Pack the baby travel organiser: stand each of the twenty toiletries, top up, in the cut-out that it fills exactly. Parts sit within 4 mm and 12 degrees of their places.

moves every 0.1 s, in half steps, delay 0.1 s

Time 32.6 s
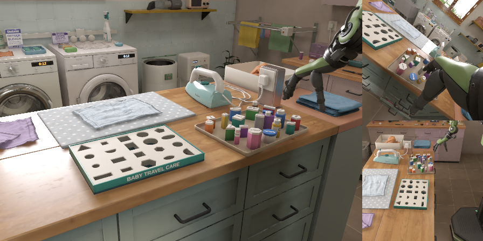C523 R587577467500600500438500579096t515488623i521606624m504606625r487607622e636465465

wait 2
Ri501500500r500489501
Ri502500500m501500500r500458494
Rm502500500r502436467
Rm502500500r503448447
Ri501500500r502476456
Rr501496478
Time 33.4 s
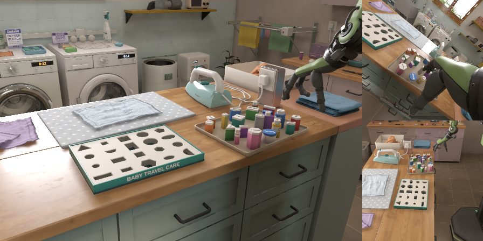C523 R587577467500600500438500579096t515488623i523606624m506606625r489543592e636465465

Rr500499493
Rt500501500i500499500m500499500r500500495
R504500505t500509501i500488501m500491500
R512502512502500501500t500511501i500485501m500488500
R525504520502498504500t500515501i500487500m500488500
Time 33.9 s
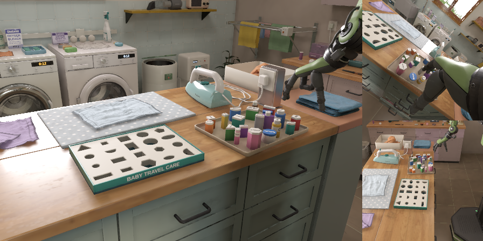C523 R588577467500600500438500579096t515490623i524602625m506604625r490540567e637466464

R539508528505498508500t500512500i500489500m500488500
R547514534508496510500t500513500i500488500m500488500
R551520531513496510500t500514500i500487500m500488500
R544524524517496510500t500513500i500489500m500488500
R535526516519498511500t500509500i500495500m500489500
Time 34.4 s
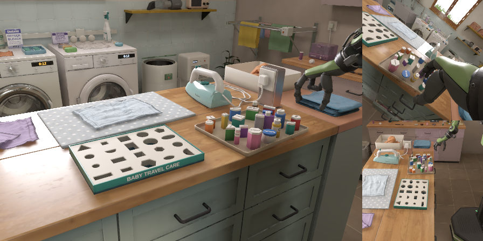C523 R598581475492599508437489577052t515513624i524578625m506582625r490540566e676489451

R524530507521500508500t500502500i500497500m500495500
R514532504522500506500t500502500m500497500
R500532500524502503500t500502500i500497500r500500499
R487532499523504500500t500502500i500499500
R472530497523506497500t500503500i500498500m500497500
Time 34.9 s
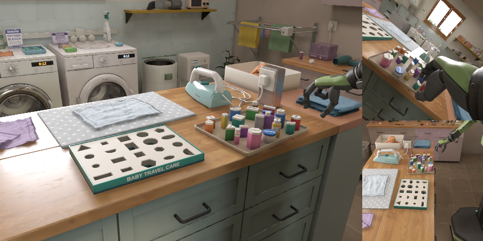C523 R602588478486595527438471573039t515520624i524573625m506574625r490540566e691531422

R459526498519506495500t499500500i500501500m500499500
R444520499515504490500t500499500
R431516502510504487500t500499500r500500501
R417510506505502484500
R402506511499496483500
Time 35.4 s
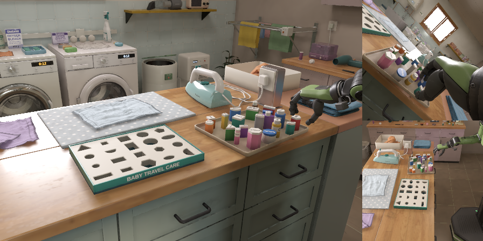C523 R589594479495592540439466571038t515520624i524573625m506573625r490540566e663569400

R393500514494490482500
R389498517490486482500
R389496521487482483500
R390494527484480483500
R391494530483480485500
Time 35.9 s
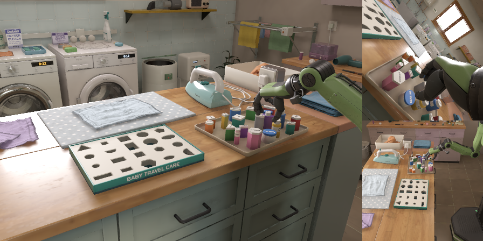C523 R564594483505594534429480567038t515520624i524573625m506573625r490540566e627579402

R391494532485478486500
R393498538485478486500
R395504542483480485500
R403510540485482486500
R417516536486486489500
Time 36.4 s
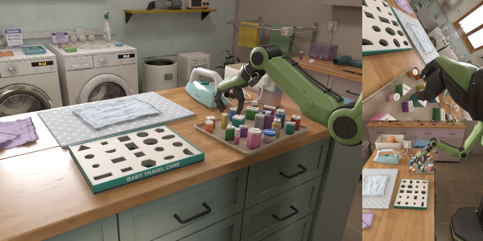C523 R537593492513597521416500554038t515520624i524573625m506573625r490540566e595571418

R439516526489490491500
R466510514494494494500
R484508507
R493504503500500500500
R496502502500500500500
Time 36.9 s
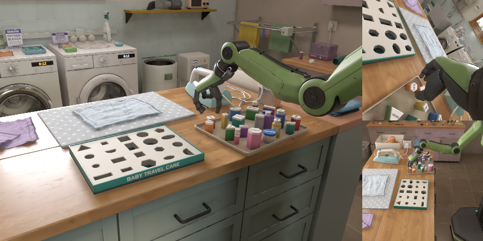C523 R523597498519597514412511546038t515520624i524573625m506573625r490540566e582559428

hold
hold
hold
R501500498
hold
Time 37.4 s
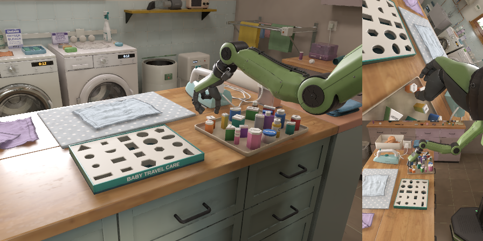C523 R522597498519597514412511546038t515520624i524573625m506573625r490540566e582559428

hold
hold
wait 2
R503514502
R505530503498502499500
R505546503
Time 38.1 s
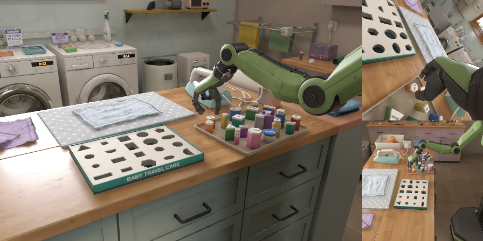C523 R523599498520597514412511546038t515520624i524573625m506573625r490540566e582559428

R503550502500502500500
R502542501
R500528500t500505500i500496500m500496500
R500514500i500495500m500495500
R500508500t500505500i500495500m500495500
